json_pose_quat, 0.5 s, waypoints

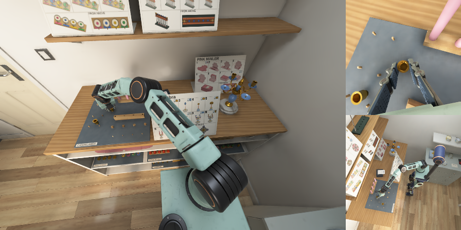R 620 530 47, 40 25 -88, 53 -85 0, 29. Base. Head -7 53. Camera -6 126 716, 60 -7 -80, -11 -99 0
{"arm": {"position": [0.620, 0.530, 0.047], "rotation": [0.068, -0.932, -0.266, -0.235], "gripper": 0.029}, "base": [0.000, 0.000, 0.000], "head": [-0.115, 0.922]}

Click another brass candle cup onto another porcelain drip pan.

{"arm": {"position": [0.620, 0.508, 0.093], "rotation": [0.063, -0.934, -0.262, -0.233], "gripper": 0.019}}
